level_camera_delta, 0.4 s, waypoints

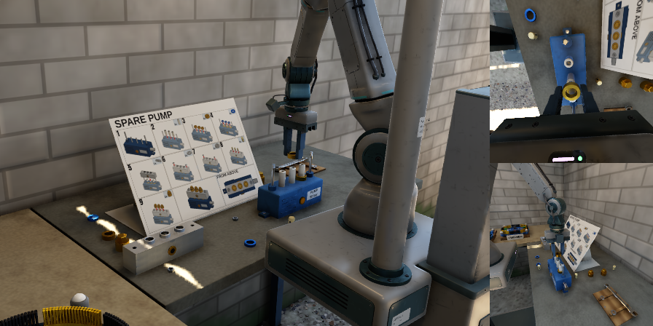R 148 430 1330, 1 100 0, -70 0 71, 31. Base. Camera 587, 1 33 94, 100 -4 0

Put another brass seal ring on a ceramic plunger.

R500526498500500500494 B500500500
